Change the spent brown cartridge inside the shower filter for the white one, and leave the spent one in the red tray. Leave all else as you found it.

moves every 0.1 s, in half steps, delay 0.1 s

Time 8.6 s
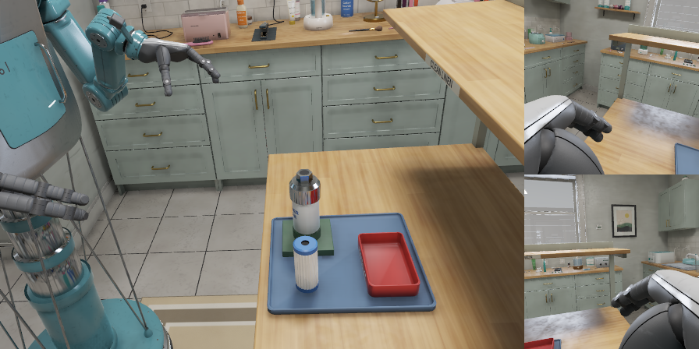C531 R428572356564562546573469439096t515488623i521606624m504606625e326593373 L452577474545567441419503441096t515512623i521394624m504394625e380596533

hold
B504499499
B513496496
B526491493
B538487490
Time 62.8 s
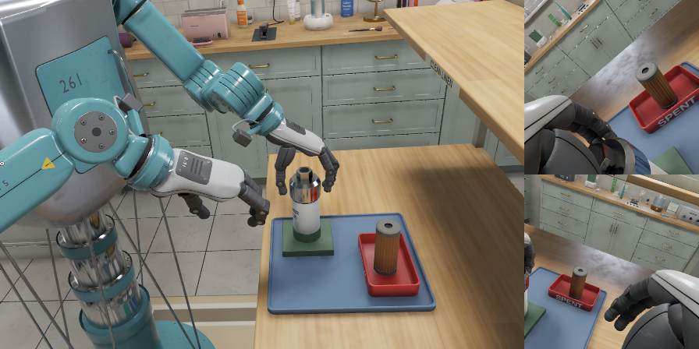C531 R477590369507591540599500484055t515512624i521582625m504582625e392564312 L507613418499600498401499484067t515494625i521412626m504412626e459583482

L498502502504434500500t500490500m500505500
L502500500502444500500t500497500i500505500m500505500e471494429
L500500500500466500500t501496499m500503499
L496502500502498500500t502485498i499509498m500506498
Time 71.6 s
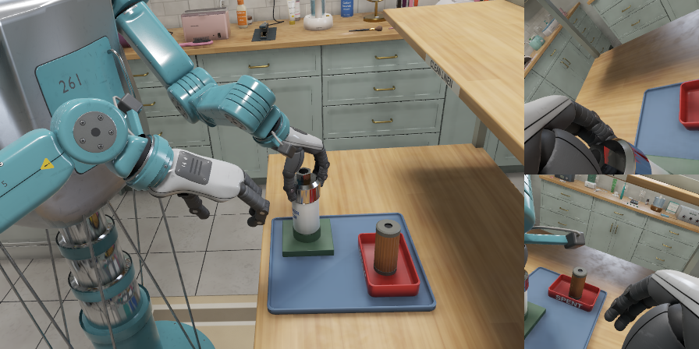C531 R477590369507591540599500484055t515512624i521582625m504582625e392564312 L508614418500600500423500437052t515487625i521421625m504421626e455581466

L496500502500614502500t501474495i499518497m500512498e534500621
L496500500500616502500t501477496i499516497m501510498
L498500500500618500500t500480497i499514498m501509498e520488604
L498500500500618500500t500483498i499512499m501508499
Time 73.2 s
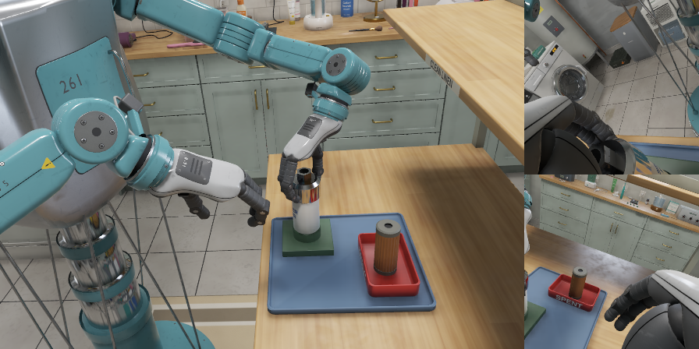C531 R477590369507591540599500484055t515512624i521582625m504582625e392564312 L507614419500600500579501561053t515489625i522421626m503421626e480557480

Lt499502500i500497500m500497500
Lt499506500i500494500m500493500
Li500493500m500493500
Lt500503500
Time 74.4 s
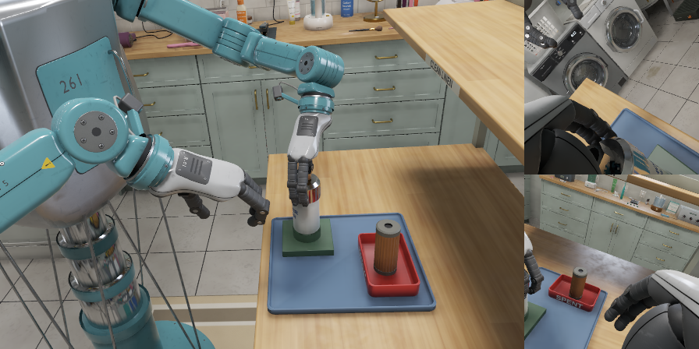C531 R477590369507591540599500484055t515512624i521582625m504582625e392564312 L507614419500600501520499598068t515495625i522412626m503412626e476565501

L500500496498396500500
L502500498498394500500
L502500498500390500500
L504500498500386500500
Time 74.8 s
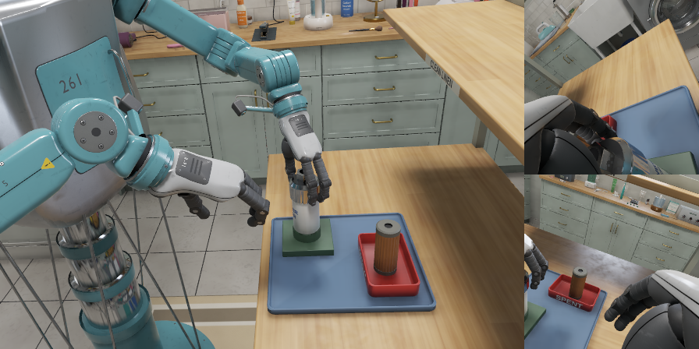C531 R477590369507591540599500484055t515512624i521582625m504582625e392564312 L507614419500600500439500579068t515495625i522412626m503412626e468575505

L504500498500382500500
L504500500500382500500
L502500500502382500500
L500500500502388500500t500497500i499503500m501504500
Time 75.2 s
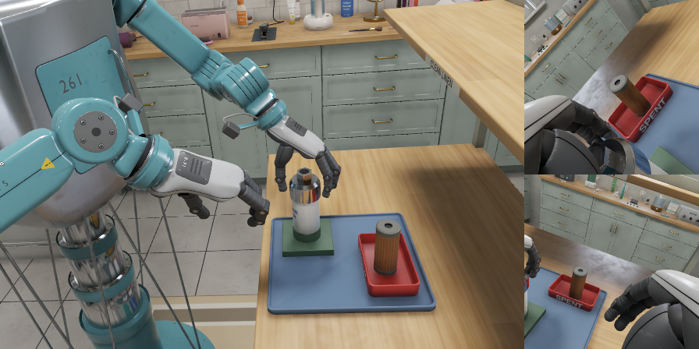C531 R477590369507591540599500484055t515512624i521582625m504582625e392564312 L508614418499600499400500508068t515495625i522412626m503412626e461582486

L500502500502406500500t500492500i499508500m501509500
L500502502504426500500t500499500i499500500m500500499e495484428
L500500500502434500500t500491500i500505500m500503499e491484432
L500500500502450500500t500498500m500504500e471496435
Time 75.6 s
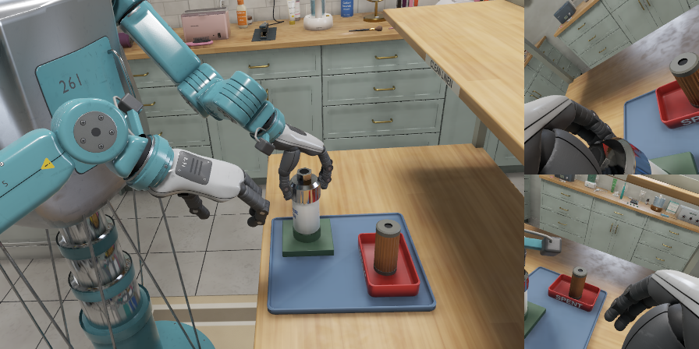C531 R477590369507591540599500484055t515512624i521582625m504582625e392564312 L508614418500600499412500452058t515490625i521417626m504418626e458582473

L498502500502476502500t500497500m500505500
L500500500502518500500t500503500i500504500m500505500e504504518
L502500500500568498500t501493499i500505499m500502499e536504583
L498502500500604500500t501480497i500512498m500505498
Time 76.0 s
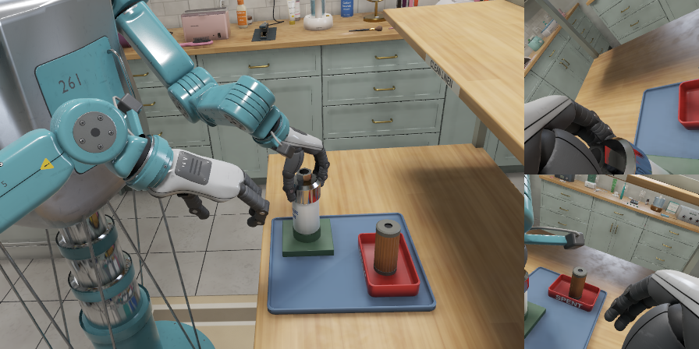C531 R477590369507591540599500484055t515512624i521582625m504582625e392564312 L508614418500600500422500438055t515489625i521419626m504420626e456581466

L496502500500616502500t502468494i500517497m500507498
L496502500500616502500t500470494m500508498
L496500502500616500500i499518497m501510498
L498500502500618500500t499475495i499516498
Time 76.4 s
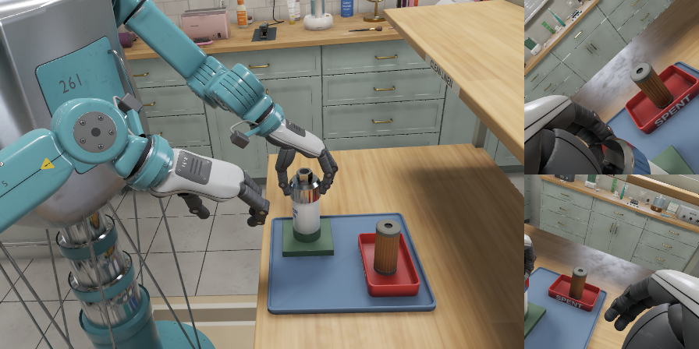C531 R477590369507591540599500484055t515512624i521582625m504582625e392564312 L507614418500600500400500510050t516486624i521421625m504421625e462582489

L498502502500618500500t499478496i499515498m501509499
L498502502498614502500t499480496i499513498m500508499
L498500504498610502500t499482497i500512498m500507499
L500500504500606502500t499484498i500510499
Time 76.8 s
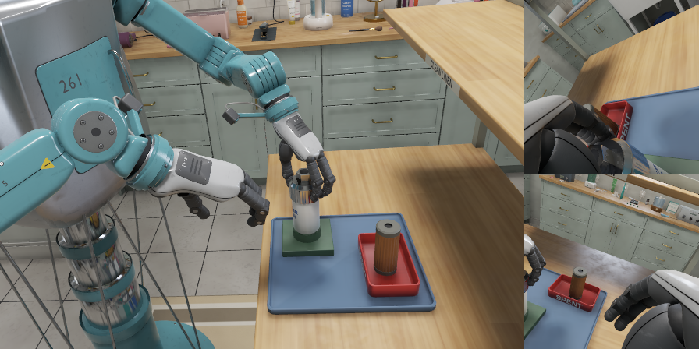C531 R477590369507591540599500484055t515512624i521582625m504582625e392564312 L507614418500600500448500586050t515486624i521421625m504420625e470572507

L502500504500606500500t500485498
L502500504500606500500m501506499
L502502502500610502500t500485498
L502502502500614502500t500490499i499507499m500504499
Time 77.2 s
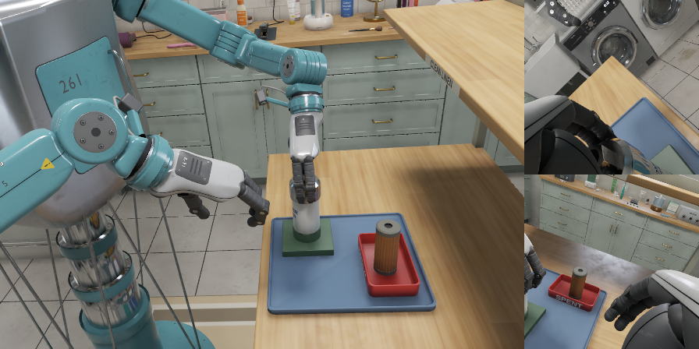C531 R477590369507591540599500484055t515512624i521582625m504582625e392564312 L507614419501600500521500598051t515486624i522421625m504420625e477564498

L502500502500614500500t500497500i500502500m500501500
L500500500500606500500t500501500i500499500m499500500
L500500500500568500500t500501500i500499500m500499500
L500500500500520500500t499502500i500498500m500498500
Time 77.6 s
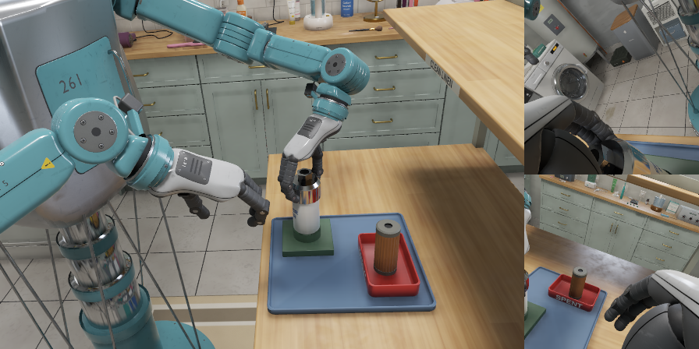C531 R477590369507591540599500484055t515512624i521582625m504582625e392564312 L507614419500600500579500562053t516487625i522420625m504419625e480557481

L500500500502462500500t499502500i500497500m500497500
L498500498502416500500t499506500i500494500m500494500
L498500500500392500500t499506500i500494500e482544620
L498500500498386500500m500496500
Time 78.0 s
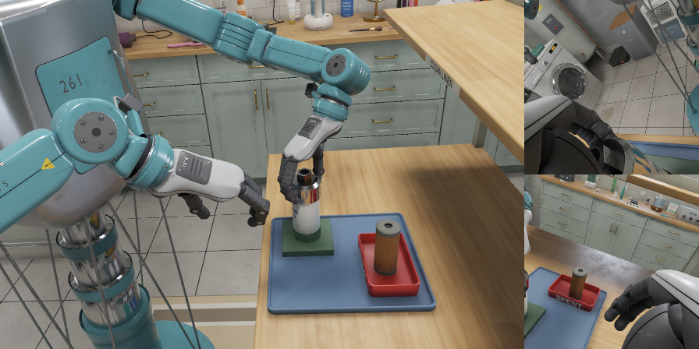C531 R477590369507591540599500484055t515512624i521582625m504582625e392564312 L507614419500600501567499575059t515490625i522417625m504416625e479560486

L498500498498390500500t500502500
L500498496498394500500e469534561
L500498496498394502500
L502500498498394502500t500499500
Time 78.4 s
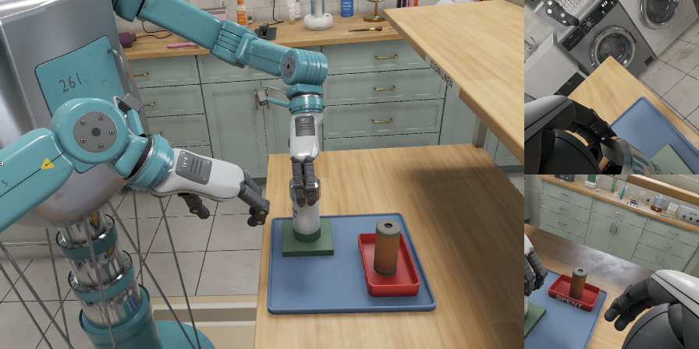C531 R477590369507591540599500484055t515512624i521582625m504582625e392564312 L507614419501600501494499600067t515495625i522413625m504413625e474567505

L502500498498392500500
L502500498500388498500
L504500498500384500500
L504500498500384500500
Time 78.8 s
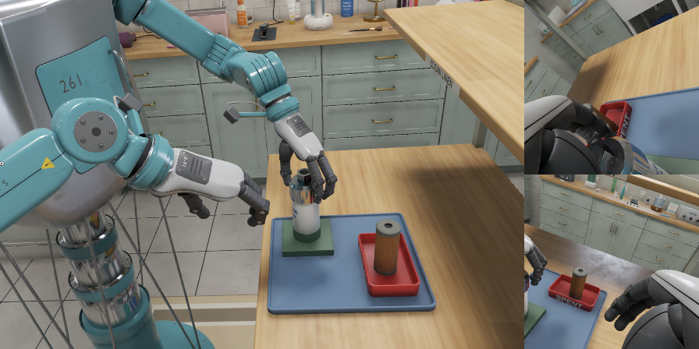C531 R477590369507591540599500484055t515512624i521582625m504582625e392564312 L507614418500600500419500559067t515494625i521413625m504413625e465578500

L502500500502384500500
L502500500502384500500
L502502500502392500500t500496500i500506500m500506500
L500502500502406500500t500490500i500511500m500511500e488488406
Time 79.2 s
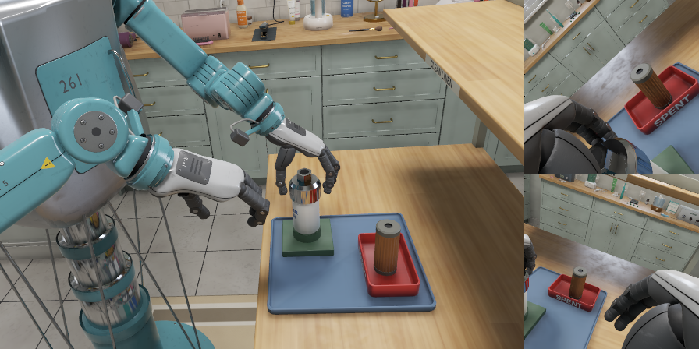C531 R477590369507591540599500484055t515512624i521582625m504582625e392564312 L508614418500600499400500491067t515494625i521413625m504413625e461582485

L500500500502416500500t500497500i500502500m500501500
L500500502502440500500t501486499i499508500m500504500e477492428
L498502500502472502500t501498500i500502500
L498502500502520500500t501487499i499511499m500507499e506504520
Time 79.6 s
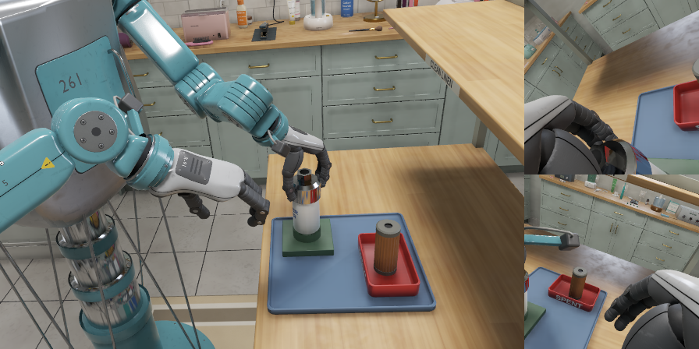C531 R477590369507591540599500484055t515512624i521582625m504582625e392564312 L508614418501600499423500437056t515489625i521419626m504418625e457581467

L500500502502570500500t502477496i499518497m500510498
L498502502500602500500t502471494i499520496m501510498e526512605
L498502500500612500500t501471494i500520496m501510498
L498502500500614500500t500474495i500518496
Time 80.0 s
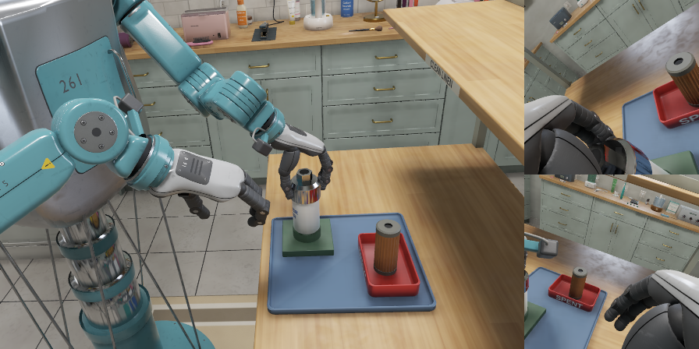C531 R477590369507591540599500484055t515512624i521582625m504582625e392564312 L508614418500600500402500480050t516487625i521422625m504421625e461582484

L498502500500614500500t500477496i499517497m501509499
L496502500500612500500t499480497i499515498m500508499
L496502502500612500500t499482497i499513498m500507499
L496502502500614502500t499484498i499512499m500506499
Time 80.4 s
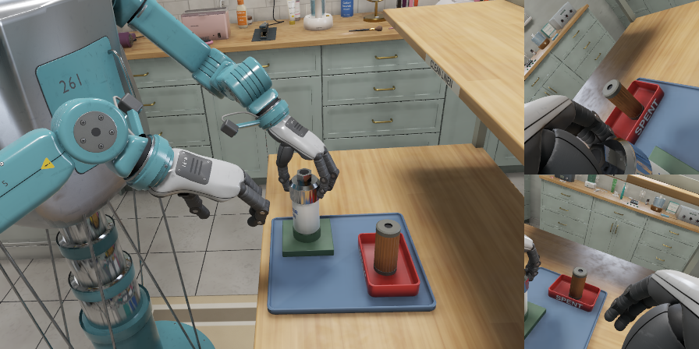C531 R477590369507591540599500484055t515512624i521582625m504582625e392564312 L507614418500600500412500548050t516487625i522422625m504421626e464579499

L498502502500614502500t500486499i499511499
L498502504498610502500t500493499i500505499m500503499
L500502504498608502500t501500500i501500500m500501500
L500500502498584500500t500501500i500499500m500499500
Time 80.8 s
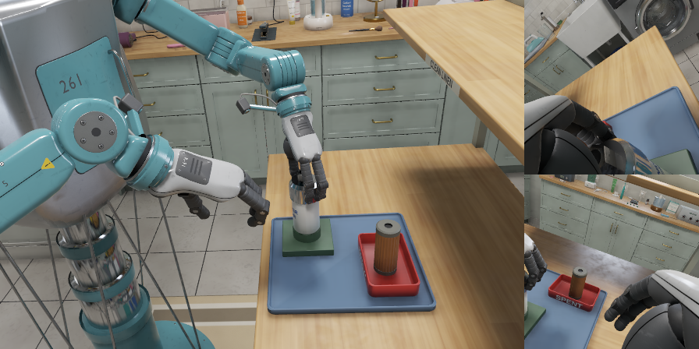C531 R477590369507591540599500484055t515512624i521582625m504582625e392564312 L507614418500600500474500596051t515487625i521421626m503421626e472569506

L500500500498544500500t500502500i500499500m500499500
Lt499502500i500498500m500498500
Lt499503500i500497500m500497500
Lt500506500i500492500m501491500
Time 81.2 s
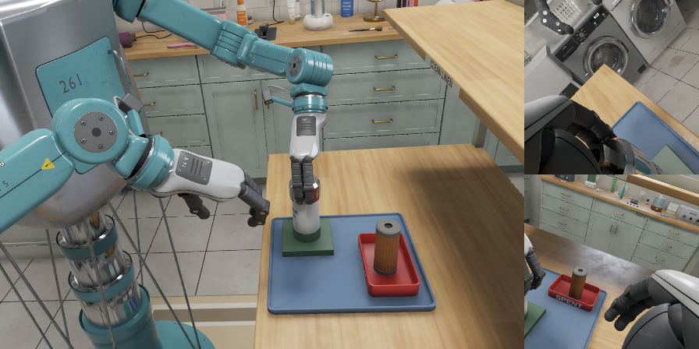C531 R477590369507591540599500484055t515512624i521582625m504582625e392564312 L507614419500600499512501599056t515489625i522419626m503419626e475566503

Lt500505500i500494500m501493500
Lt500503500
L500500500500484500500m500499500
L500500500502444500500e474530517
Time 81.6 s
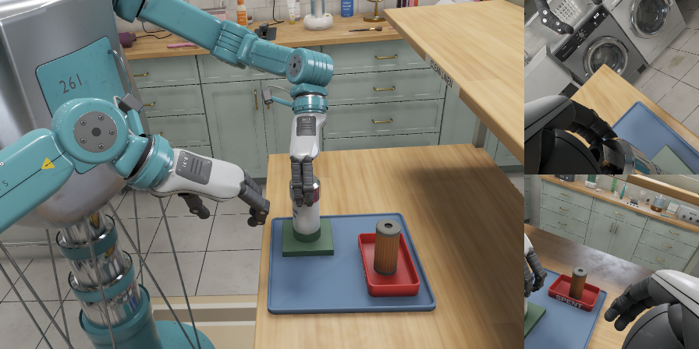C531 R477590369507591540599500484055t515512624i521582625m504582625e392564312 L507614419500600499510501599068t515495625i522412626m504412626e475566503

L500502500502408500500i499500500
L500500500500392500500m500501500e458550509
L502498498498390500500
L502498496498388500500
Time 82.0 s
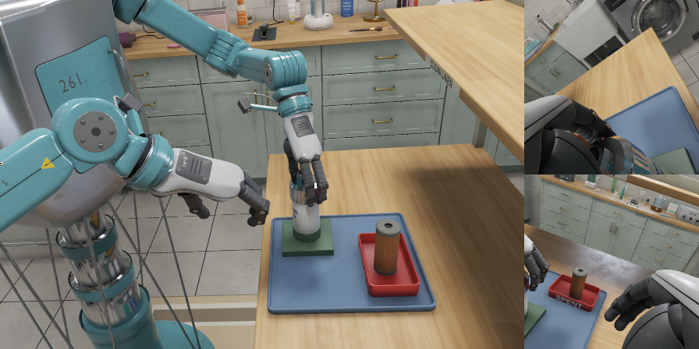C531 R477590369507591540599500484055t515512624i521582625m504582625e392564312 L507614419500600501458499591068t515495625i521412626m504412626e469573506

L504500498500386500500
L502500498500384500500
L502500500502384500500e478520404
L502500500502384500500
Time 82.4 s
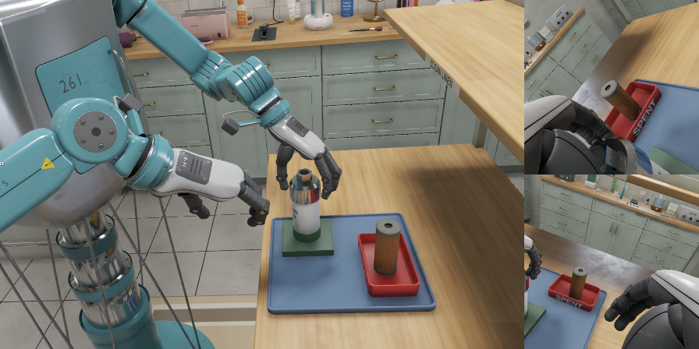C531 R477590369507591540599500484055t515512624i521582625m504582625e392564312 L507614418499600499405499532068t515495625i521412626m504412626e461583494

L502500500502388500500t500498500i500502500m500503500
L498502500502400500500t500492500i500508500m500509500e490486402
L498500500504414500500t500489500i500511500m500512500
L500498500502428500500t500489500i500511500m500512500e468488411
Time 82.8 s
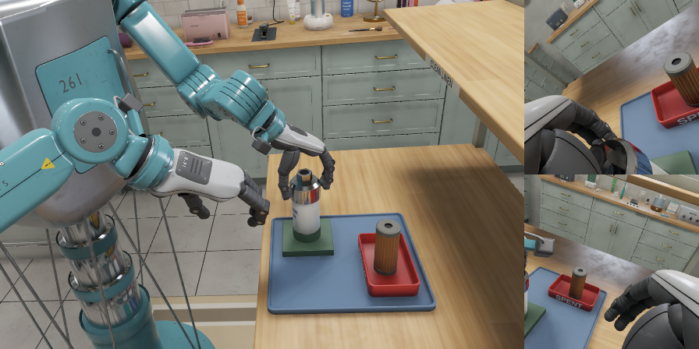C531 R477590369507591540599500484055t515512624i521582625m504582625e392564312 L508614418500600499411499455063t515493625i521415626m504415626e457583474

L500500500502458500500t500502500i500505500m500506500
L496502500502496500500t501494499i500503499m500502498
L500500498500548498500t502481498i500510499m500505498e523510556
L500500498500588500500t503469494i500516497m501508497e542510605
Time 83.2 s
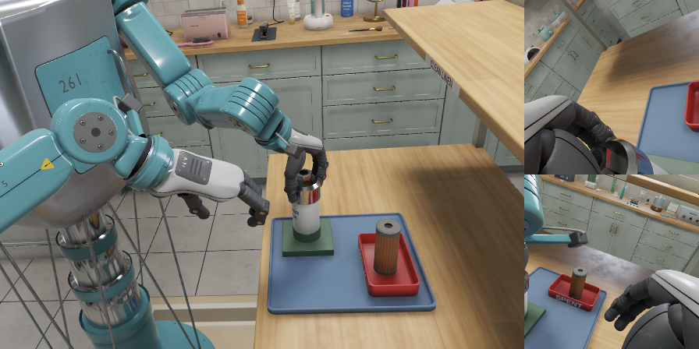C531 R477590369507591540599500484055t515512624i521582625m504582625e392564312 L508614419500600500429500430054t515491625i521422626m504423626e453581462

L498502500500608502500t502469494i500518497m501510498
L496500500500602502500t501468493i499521495m501513497e526502607
L496500500500564500500
L498500500500526500500
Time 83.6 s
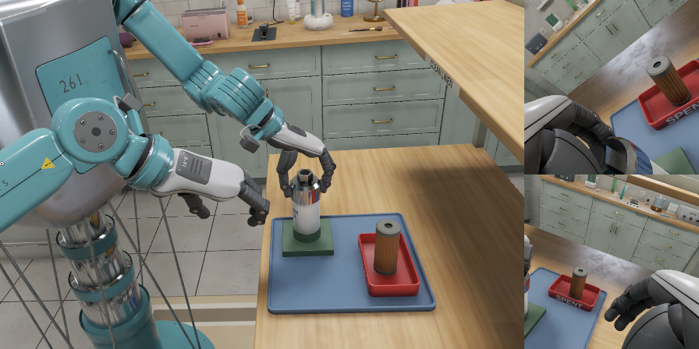C531 R477590369507591540599500484055t515512624i521582625m504582625e392564312 L508614418500600500401500489050t516487624i521422626m504422625e460583484

hold
hold
L500500500500502500500
L500500500500516500500
